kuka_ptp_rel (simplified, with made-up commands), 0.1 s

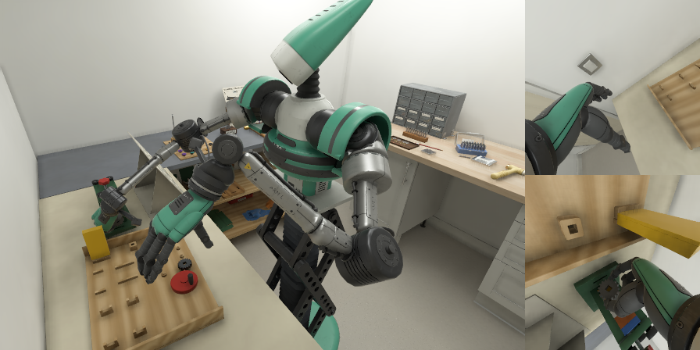R joints 64 31 -85 50 38 -76 -1, 546 -409 926, -37 -77 -51, 79 3 -62, 20, tips 12 23 124, 22 72 126, 6 45 63, -10 43 56, -22 41 51. L joints 52 45 -27 114 47 -101 36, 495 226 1234, 0 0 -100, -100 0 0, 96, tips 15 12 123, 21 -106 124, 4 -106 125, -13 -107 122, -28 -104 102. Torso joints 417. Base. Camera 601 651 1631, -49 -72 -48, -83 56 2

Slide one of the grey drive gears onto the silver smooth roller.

R: PTP_REL {A1 -0.03, A2 0.07, A3 -0.06, A4 0.09, A5 -0.21, A6 0.11, A7 0.24}
R: GRIP(5.3)
R: SET_thumb({thumb_x 1.0, thumb_y 0.2, thumb_z 0.2})
